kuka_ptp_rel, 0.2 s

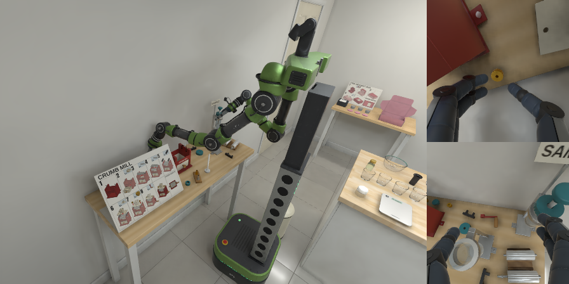R joints 6 -6 135 49 -97 82, 503 -160 272, 64 9 -76, 14 -99 0, 121, tips 0 -70 145, 12 69 146, -12 69 147. L joints 7 31 59 -20 -64 -129, 695 309 66, 1 -18 -98, 62 77 -14, 30, tips 0 24 146, 12 -23 147, -12 -23 147. Torso joints 789. Base. Camera -185 1181 981, 40 -75 -53, -84 -53 11

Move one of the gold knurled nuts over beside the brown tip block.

R: GRIP(121.3)
L: PTP_REL {A1 0.01, A2 -0.03, A3 -0.28, A4 -0.05, A5 0.30, A6 0.11}
L: GRIP(31.0)
